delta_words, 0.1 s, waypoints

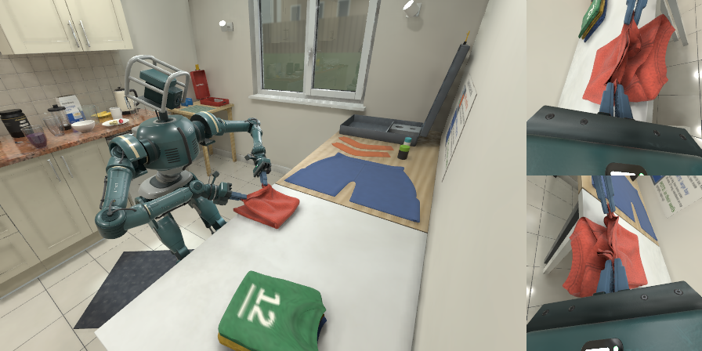R -108 591 853, 87 41 26, 48 -82 -32, 4. L -15 592 963, 12 43 -90, -47 82 33, 5. Base. Camera 1460, -2 49 87, 100 3 0

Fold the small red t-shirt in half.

R left 4 down 8 away 3 tipnear 2 tipright 4 close 4 L left 4 down 9 away 2 tipnear 2 tipright 4 open 2 B500500500
